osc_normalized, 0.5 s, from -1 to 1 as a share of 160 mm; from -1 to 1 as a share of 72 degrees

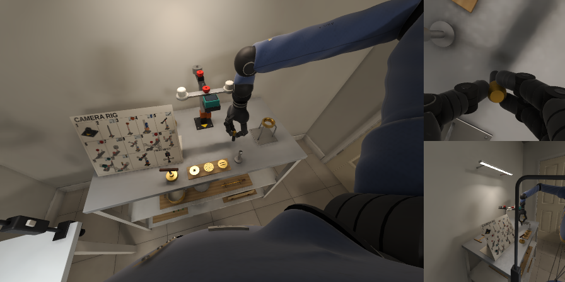R 592 -249 99, 0 0 -100, 86 50 -1, 8, tips 0 -17 175, 15 11 177, -15 17 177. Base. Camera 130 -23 662, 61 -13 -78, -22 -98 0

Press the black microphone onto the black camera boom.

[-0.177, -0.095, 0.666, 0.001, 0.000, -0.025, 1.00, 0.000, 0.000, 0.000, 0.000, 0.000, 0.000, 0.000, 0.000, 0.000, 0.000, 0.000, 0.000]
